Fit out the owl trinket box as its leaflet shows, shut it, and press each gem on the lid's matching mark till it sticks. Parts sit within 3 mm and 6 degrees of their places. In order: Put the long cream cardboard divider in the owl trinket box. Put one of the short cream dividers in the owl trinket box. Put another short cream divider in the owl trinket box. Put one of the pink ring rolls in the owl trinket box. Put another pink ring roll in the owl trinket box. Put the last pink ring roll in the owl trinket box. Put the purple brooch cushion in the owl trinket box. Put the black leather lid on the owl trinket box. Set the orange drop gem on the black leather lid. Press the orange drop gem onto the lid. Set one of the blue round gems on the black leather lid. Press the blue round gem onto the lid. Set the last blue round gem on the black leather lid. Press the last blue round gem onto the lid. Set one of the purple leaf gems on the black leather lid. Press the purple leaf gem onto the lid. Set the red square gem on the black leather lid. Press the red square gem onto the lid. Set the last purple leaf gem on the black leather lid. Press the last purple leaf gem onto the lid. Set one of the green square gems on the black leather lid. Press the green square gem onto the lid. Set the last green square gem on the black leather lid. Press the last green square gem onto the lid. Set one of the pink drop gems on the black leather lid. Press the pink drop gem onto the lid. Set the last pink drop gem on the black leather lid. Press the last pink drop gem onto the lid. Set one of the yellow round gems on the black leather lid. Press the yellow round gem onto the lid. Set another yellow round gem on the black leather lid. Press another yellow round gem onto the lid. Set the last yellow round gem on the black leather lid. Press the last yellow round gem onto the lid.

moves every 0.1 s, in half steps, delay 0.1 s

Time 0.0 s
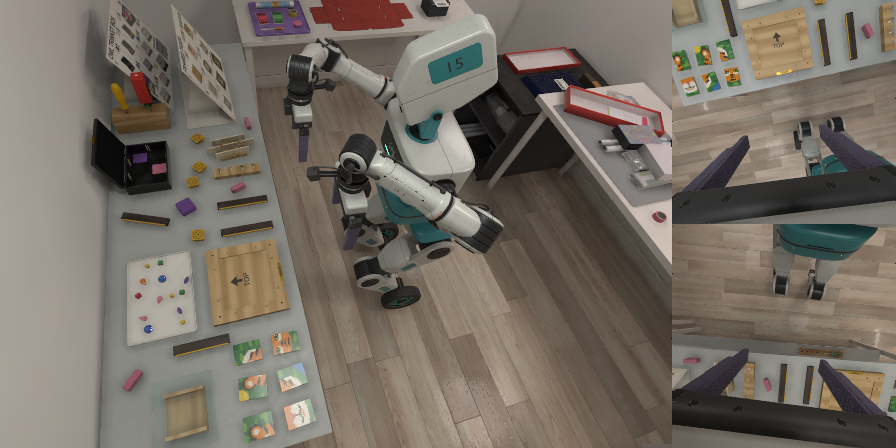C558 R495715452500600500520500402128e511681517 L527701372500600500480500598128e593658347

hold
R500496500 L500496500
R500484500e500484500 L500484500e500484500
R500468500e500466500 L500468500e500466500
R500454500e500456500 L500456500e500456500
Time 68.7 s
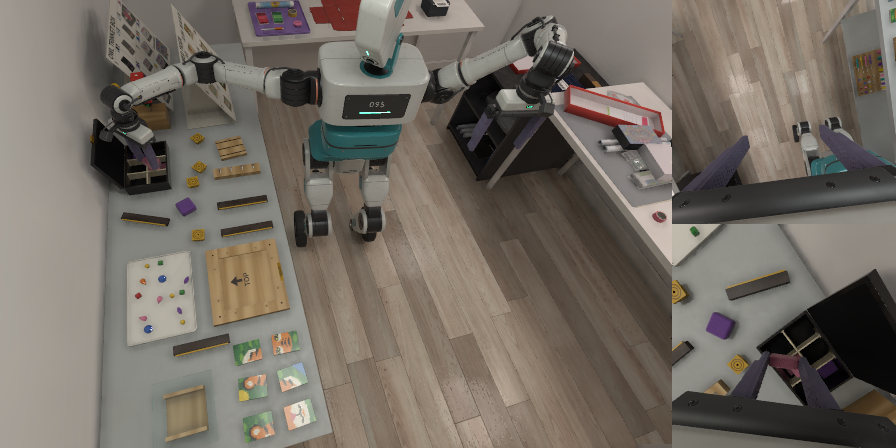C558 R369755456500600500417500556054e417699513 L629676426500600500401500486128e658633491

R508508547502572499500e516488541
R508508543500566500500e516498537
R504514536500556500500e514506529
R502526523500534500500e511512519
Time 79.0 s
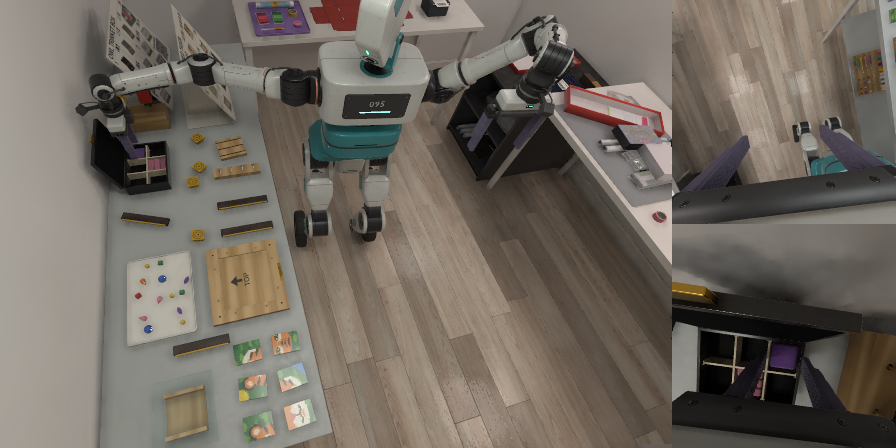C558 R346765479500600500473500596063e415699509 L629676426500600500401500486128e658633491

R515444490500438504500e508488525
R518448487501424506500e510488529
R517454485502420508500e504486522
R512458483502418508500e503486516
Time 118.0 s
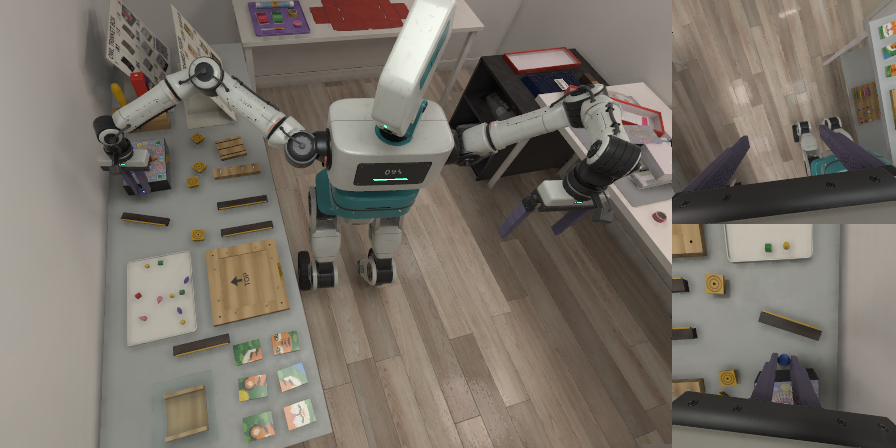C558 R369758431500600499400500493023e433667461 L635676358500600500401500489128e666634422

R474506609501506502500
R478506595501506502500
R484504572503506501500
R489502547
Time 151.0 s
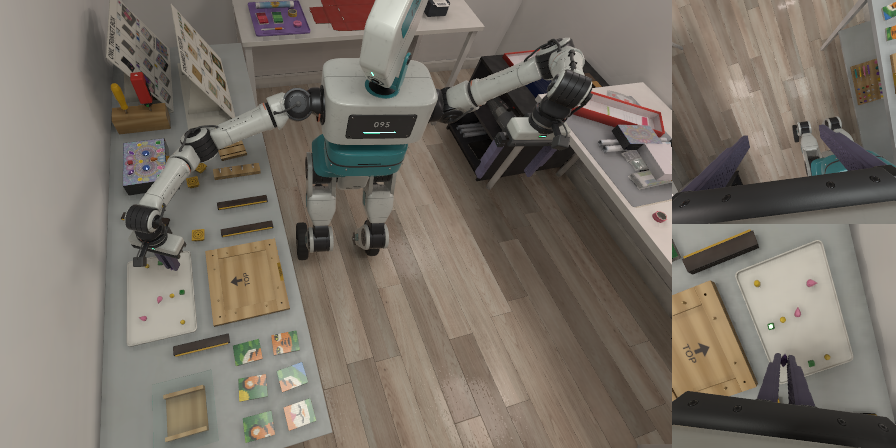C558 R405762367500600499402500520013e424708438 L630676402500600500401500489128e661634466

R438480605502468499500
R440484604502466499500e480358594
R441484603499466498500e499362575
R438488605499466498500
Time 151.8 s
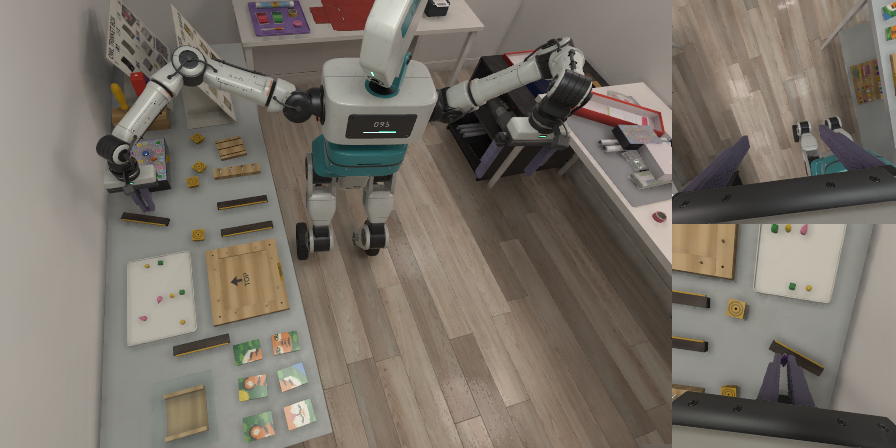C558 R378756413500600500405500469013e419668472 L630676402500600500401500489128e661634466

R440504609502462499500
R440506609501462502500
R442506608501462502500
R442506608503460501500
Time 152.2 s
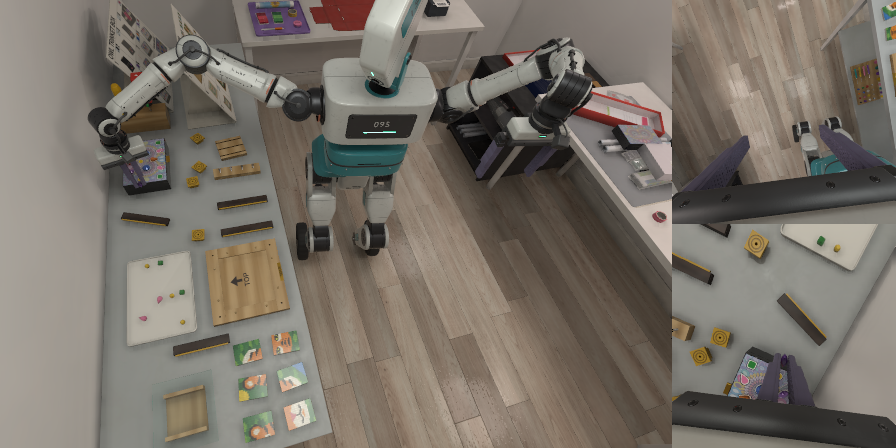C558 R365757437500600499417499444013e420666481 L630676402500600500401500489128e661634466

R442508608502460499500
R442510608500462500500
R447508600501464502500
R454506588503468501500
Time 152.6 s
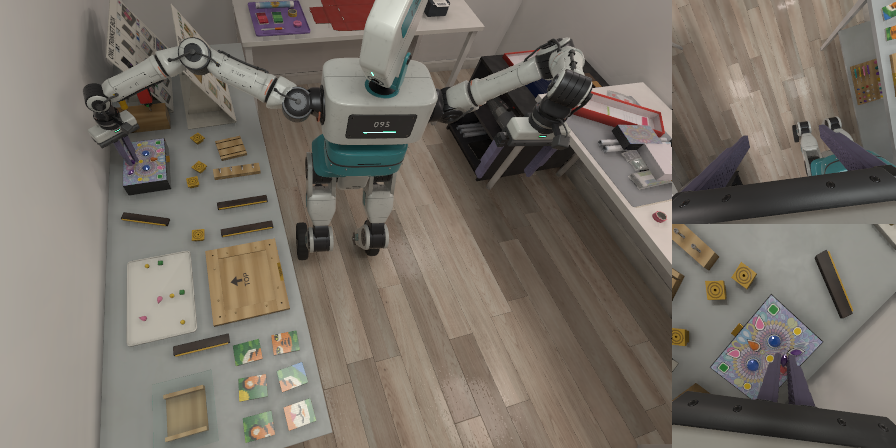C558 R352758461500600499437499422013e420671487 L630676402500600500401500489128e661634466

R464506564503476501500
R475504543503482501500
R489502522
R497500506
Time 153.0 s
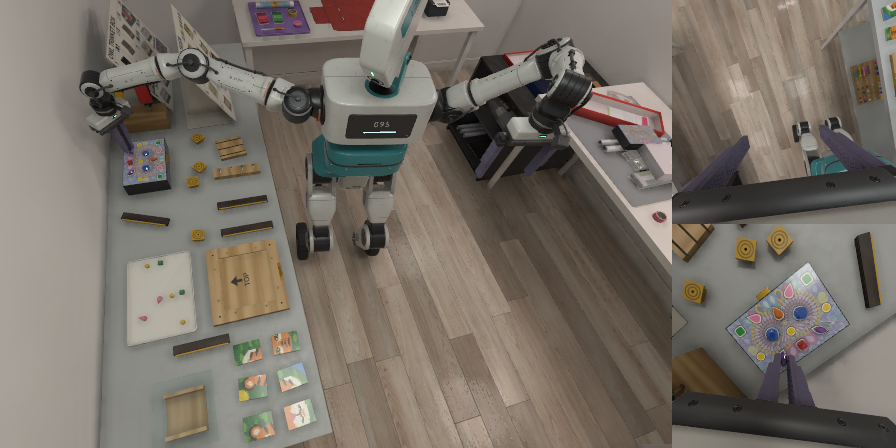C558 R345759474501600500451500413013e418679486 L630676402500600500401500489128e661634466

R498500501501500502500
hold
hold
R500512500
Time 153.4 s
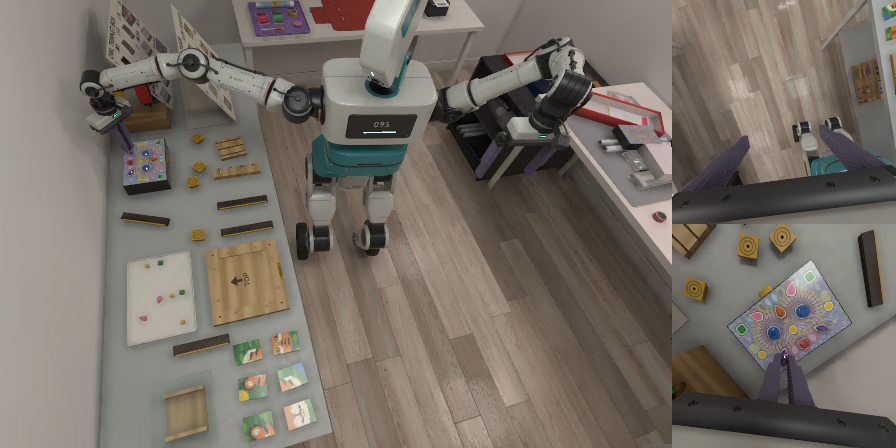C558 R345759474500600500451500413013e418679486 L630676402500600500401500489128e661634466

R500526500
R500528500
R500522500
R500512500
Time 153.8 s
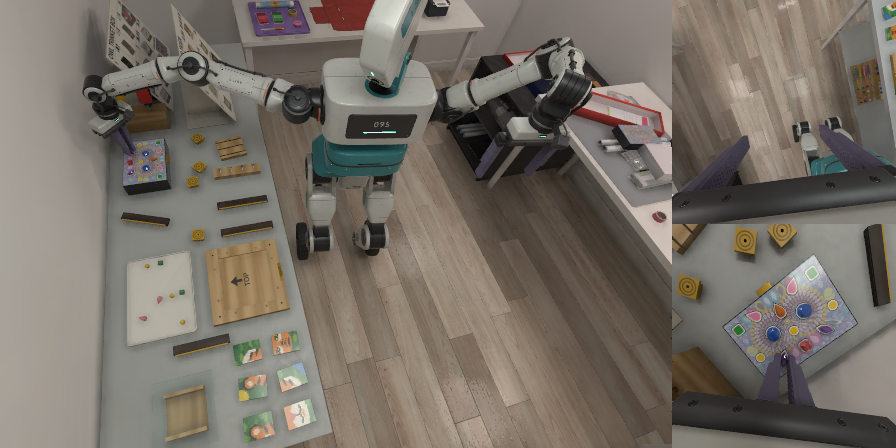C558 R345764474500600500451500413013e418681486 L630676402500600500401500489128e661634466

hold
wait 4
R499500503
hold
hold
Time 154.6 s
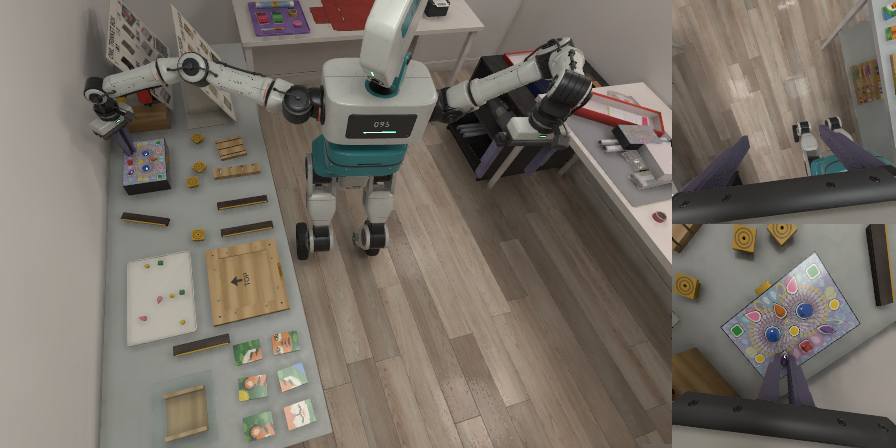C558 R345765474500600500451500413013e417682486 L630676402500600500401500489128e661634466

hold
R500500500500500500508
hold
hold
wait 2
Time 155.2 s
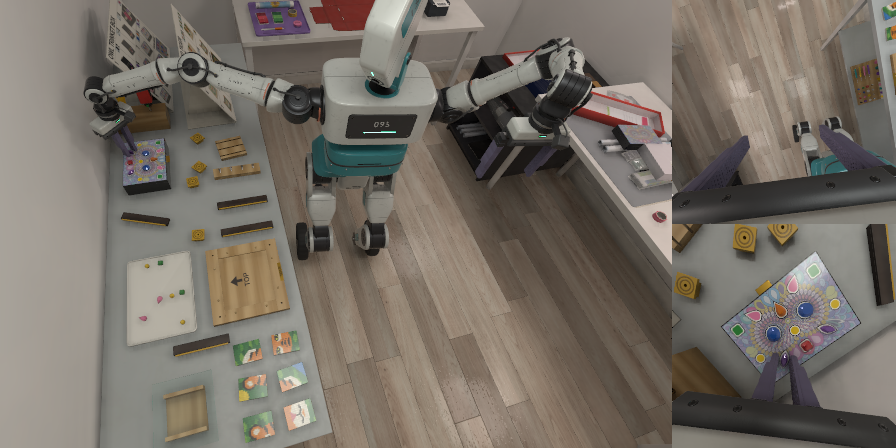C558 R345765474500600500451500413021e417682486 L630676402500600500401500489128e661634466

hold
R500494500
R502482499
R504480503
R505486509
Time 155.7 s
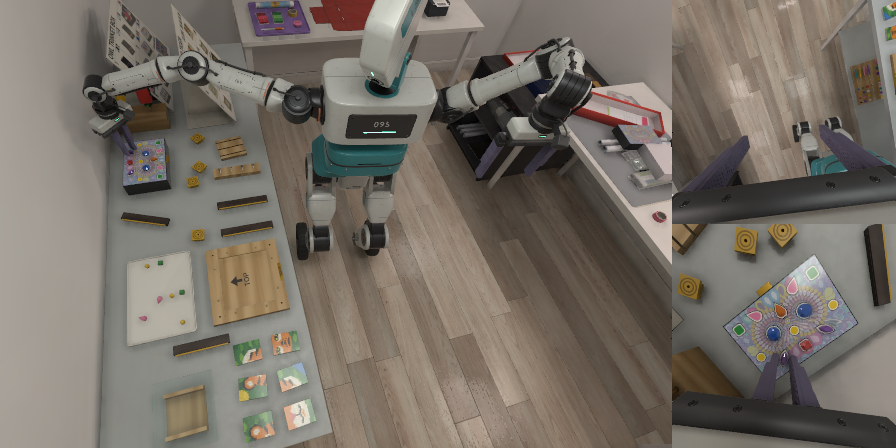C558 R345763474500600500451500413021e418681486 L630676402500600500401500489128e661634466

R507496512
R509500513
R508504511
R503508505
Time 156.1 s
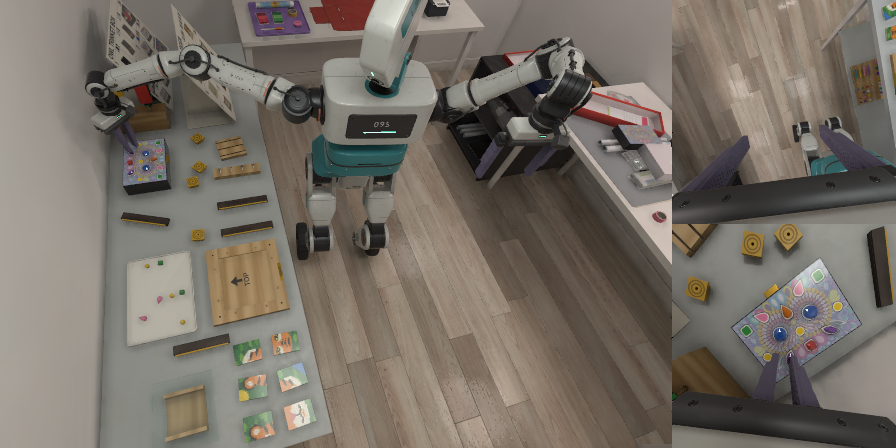C558 R347762477500600500451500413021e419678489 L630676402500600500401500489128e661634466

R500512500
R500514500
R500512500
hold
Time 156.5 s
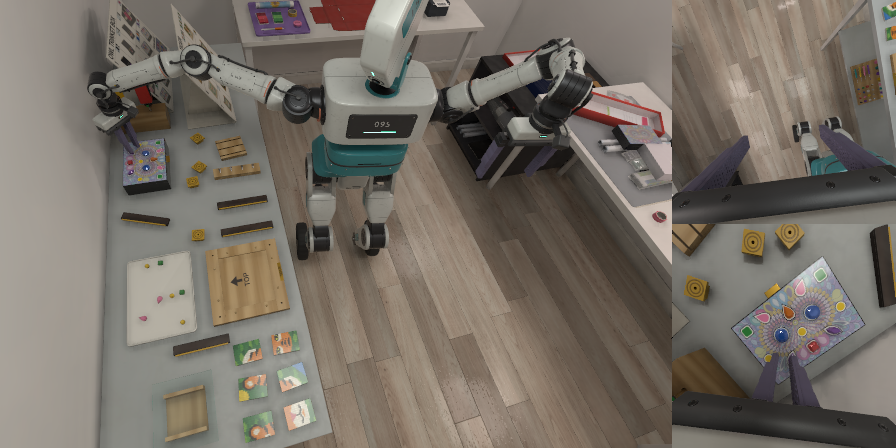C558 R347763477499600500451499413021e419679490 L631676402500600500401500489128e661633466

hold
R500484500e502496504
R503460494
R517460464500510500500
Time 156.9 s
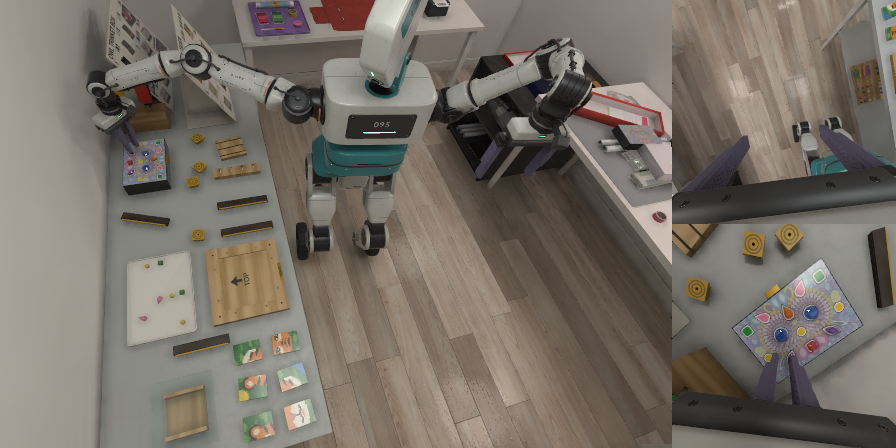C558 R347761477500600500451500413021e419678491 L630676402500600500401500489128e661634466

R531476427500520500500
R539494403500524500500
R544504395500526500500
R548506393498528501500
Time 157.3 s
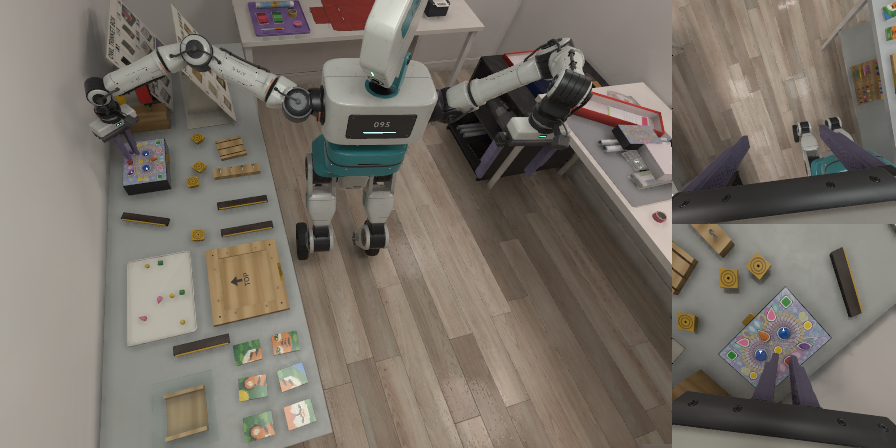C558 R354757460499600500439500421021e421670490 L630676402500600500401500489128e661634466

R547504392497528499500
R547506392499528498500
R547508392499528498500e493502461
R545506393497528499500e491510462
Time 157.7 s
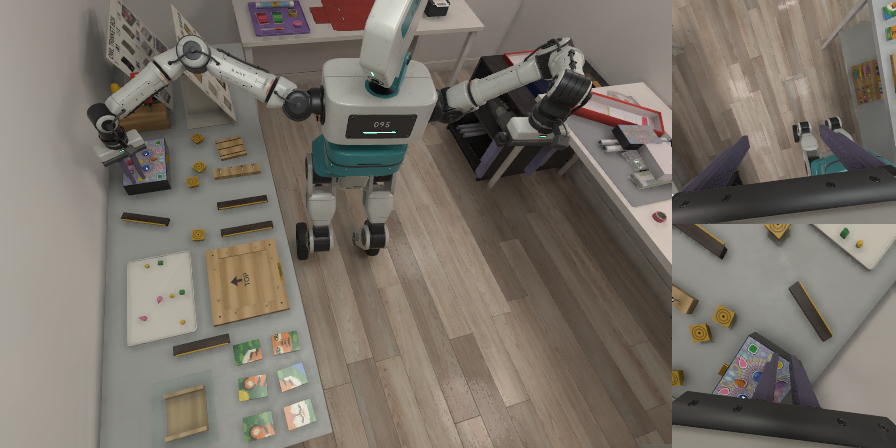C558 R364758437499600501423500436021e420666482 L630676402500600500401500489128e661634466

R546504394497528499500e490516460
R548506393500526500500
R547508392500526500500
R545508393499528498500
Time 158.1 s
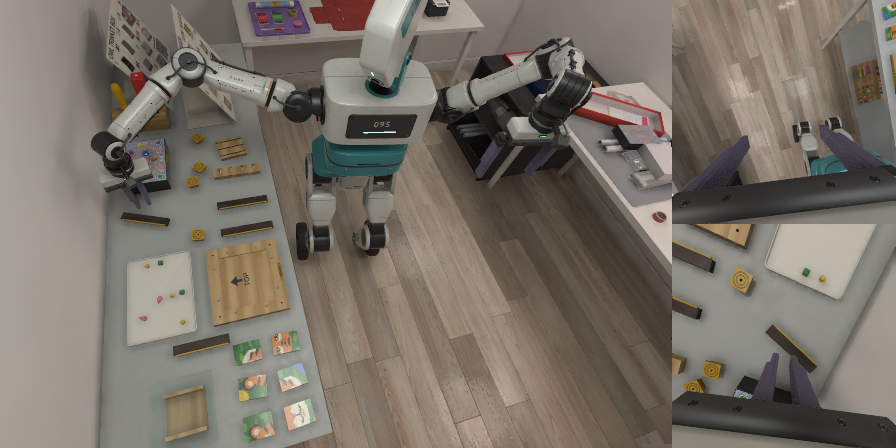C558 R375759413499600501412500453021e418670472 L630676402500600500401500489128e661634466

R545506393497528499500
R547506392498526501500
R544508395498526501500
R535522412500524500500
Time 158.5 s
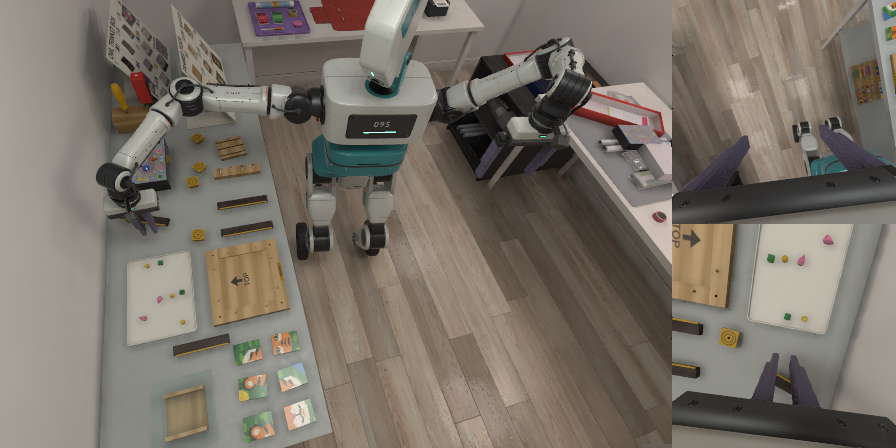C558 R385760390500600500404500472021e416684459 L630676402500600500401500489128e661634466

R525536432500518500500e521584437
R515540460498510501500e514538466
R506534486e504514495
R501522497e500504500
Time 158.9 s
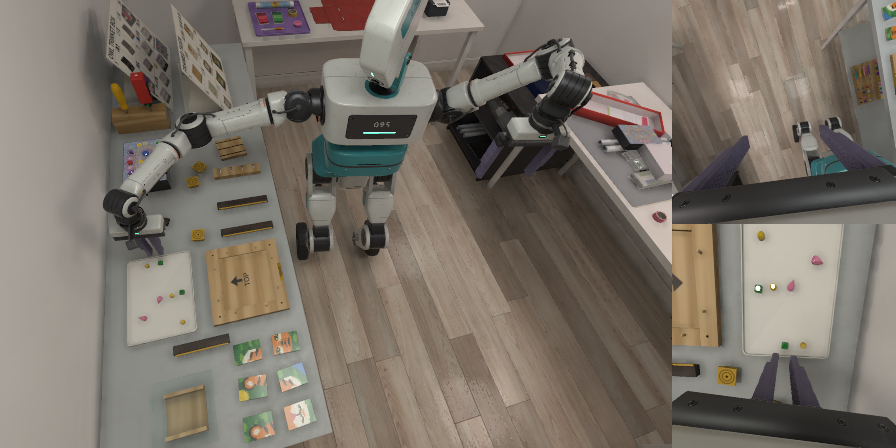C558 R390768378500600500401500484021e419703447 L630676402500600500401500489128e661634466

hold
hold
hold
R502516490500498500505
R504532478500496500500
